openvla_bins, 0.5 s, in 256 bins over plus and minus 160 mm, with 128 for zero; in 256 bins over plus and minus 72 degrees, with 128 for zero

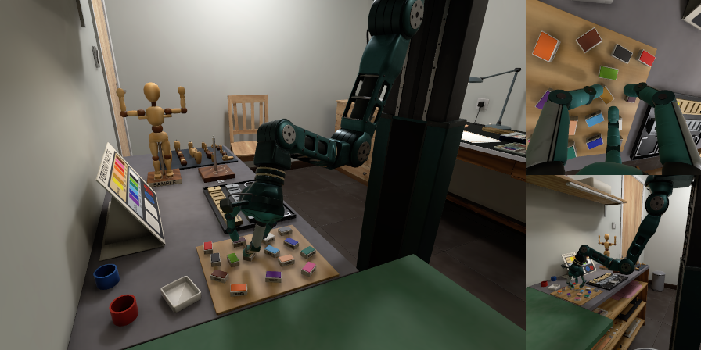R -36 149 629, -32 83 47, -12 -52 85, 37, tips 0 -27 152, 23 13 152, -23 13 152. Base. Camera 1215, -1 -93 -37

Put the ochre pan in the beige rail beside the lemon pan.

127 133 130 128 128 128 36 128 133 128 124 126 128 132 126 128 128 128 128
